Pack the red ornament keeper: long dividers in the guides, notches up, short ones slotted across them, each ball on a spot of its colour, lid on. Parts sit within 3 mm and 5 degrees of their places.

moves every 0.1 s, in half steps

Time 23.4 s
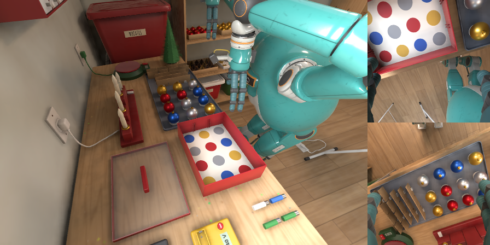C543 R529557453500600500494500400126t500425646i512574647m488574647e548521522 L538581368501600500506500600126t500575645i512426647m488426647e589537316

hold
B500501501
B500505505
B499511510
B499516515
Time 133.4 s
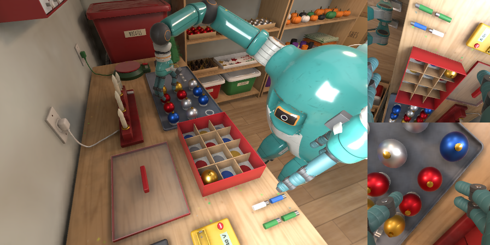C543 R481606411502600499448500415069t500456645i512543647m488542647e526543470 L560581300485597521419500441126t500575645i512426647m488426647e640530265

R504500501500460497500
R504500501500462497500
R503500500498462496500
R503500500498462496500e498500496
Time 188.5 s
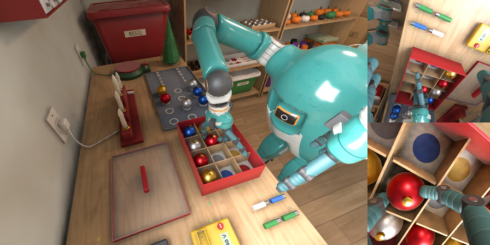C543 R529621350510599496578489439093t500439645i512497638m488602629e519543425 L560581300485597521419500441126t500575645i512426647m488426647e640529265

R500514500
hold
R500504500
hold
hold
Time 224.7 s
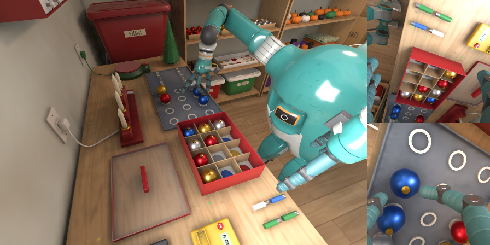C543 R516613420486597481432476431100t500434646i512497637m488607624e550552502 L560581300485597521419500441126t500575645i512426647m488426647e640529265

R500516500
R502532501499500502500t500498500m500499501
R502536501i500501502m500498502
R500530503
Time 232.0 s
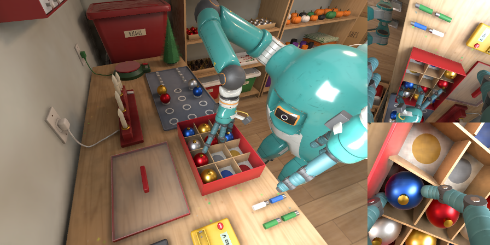C543 R533623356497599488439489422099t500435645i512499638m488605627e521537432 L560581300485597521419500441126t500575645i512426647m488426647e640529265

hold
R500496500t500501500
R500494500
R500492500
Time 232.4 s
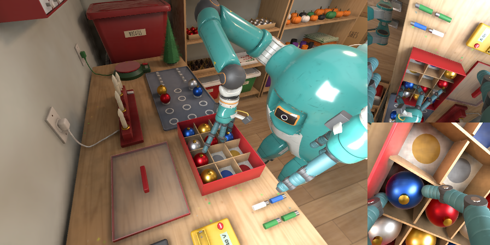C543 R533622356497599488439489422099t500436645i512500639m488605627e522537432 L560581300485597521419500441126t500575645i512426647m488426647e640529265

R500492500i500499500
R500488500t500501500
R500480500
R500462500i500499500
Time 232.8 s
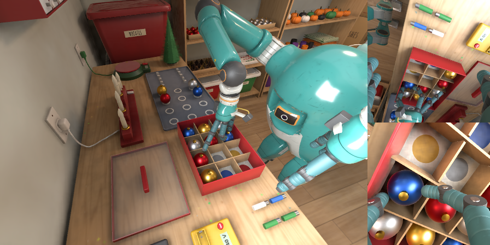C543 R533619356497599488439489422098t500437645i512499639m488605627e522536433 L560581300485597521419500441126t500575645i512426647m488426647e640529265

R498448503i500499500
R486444519t500501500e513478532
R467452540499502502500e512484554
R449470564e507498578
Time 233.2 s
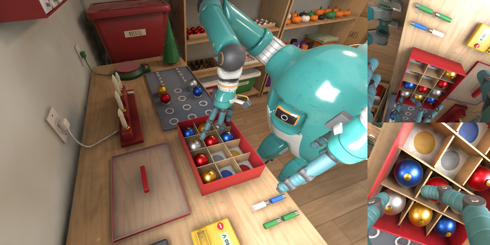C543 R530608360496599487438488422097t500438645i512498639m488605627e524532440 L560581300485597521419500441126t500575645i512426647m488426647e640529265

R437492580499504502500e503514590
R431500589498504503500t500501500e507522595
R430502590498504503500e512524591
R431500589e517524585
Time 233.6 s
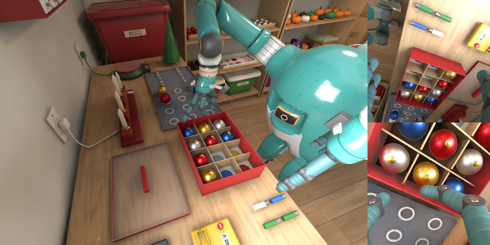C543 R517607376495599485437485424096t500438645i512498639m488605627e526536460 L560581300485597521419500441126t500575645i512426647m488426647e640529265

R430500587500504503500e519526579
R429502589499504504500t500501500e522526574
R429500589499504504500e525524566
R431500589498504503500e526524559
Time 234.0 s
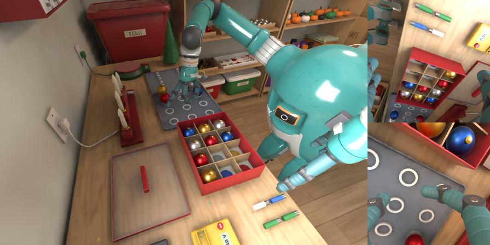C543 R500607396492598484435483426095t500439645i512498639m488605627e531541476 L560581300485597521419500441126t500575645i512426647m488426647e640529265

R433502587498504503500
R431500589499504504500t500501500
R431502589500504503500
R430500590499504502500
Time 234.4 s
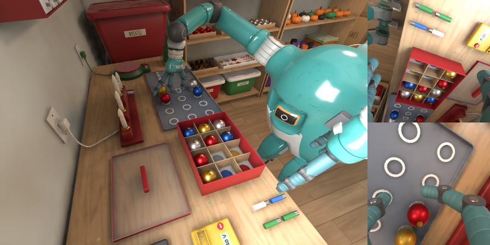C543 R486607415490598482434480428094t500440645i512498639m488605627e535547486 L560581300485597521419500441126t500575645i512426647m488426647e640529265

R431500589498504503500
R431500589499504504500e512508517
R434502585499504504500t500501500
R439508579
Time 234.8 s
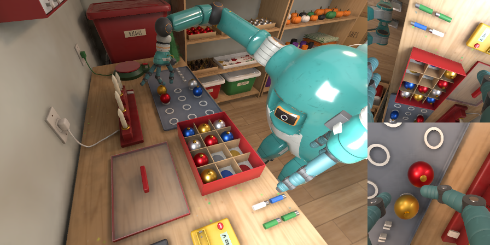C543 R471607434487597481432477430094t500440645i512498639m488605627e538550490 L560581300485597521419500441126t500575645i512426647m488426647e640530265

R447516568499502502500
R467524540499502502500
R485528516
R498518503t500501500
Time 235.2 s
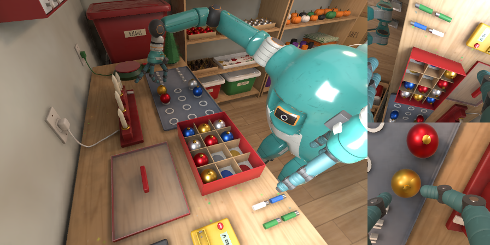C543 R463612443486597480432476431093t500441645i512498639m488605627e537552491 L560581300485597521419500441126t500575645i512426647m488426647e640529265

R500506500
hold
hold
Rt500499501i500501502m500501499
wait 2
Rt500497500i500499499m500501499
Rt500497500
Rt500496500
Rt500497500
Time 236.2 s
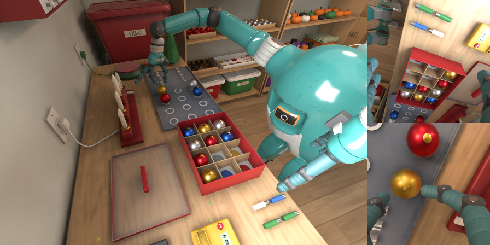C543 R463613443486597480432476431097t500438646i512498639m488606626e537553491 L560581300485597521419500441126t500575645i512426647m488426647e640529265

Rt500497500
Rt500497500
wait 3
R499516502t500501500
R499532502502500501500
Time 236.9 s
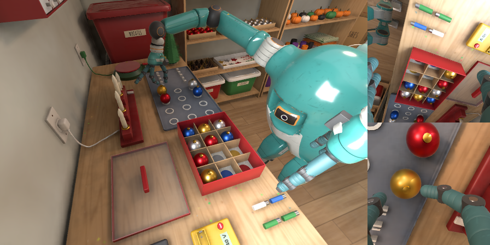C543 R463614443486597480432476431101t500434646i512498639m488606625e537553491 L560581300485597521419500441126t500575645i512426647m488426647e640529265

R500536500
R500530500
R498524499
R497516498
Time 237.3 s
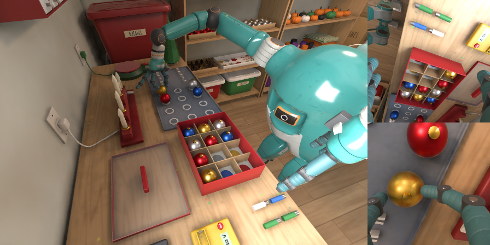C543 R462620443486597481432476431100t500435646i512498639m488606625e536555491 L560581300485597521419500441126t500575645i512426647m488426647e640529265

R500508497
hold
hold
hold
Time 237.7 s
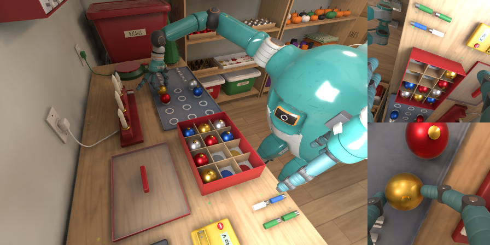C543 R462621443486597481432476431100t500435646i512498639m488606625e536555491 L560581300485597521419500441126t500575645i512426647m488426647e640529265

Rt500504500i500496497
hold
hold
Rt500503499i500497497
Ri500495497
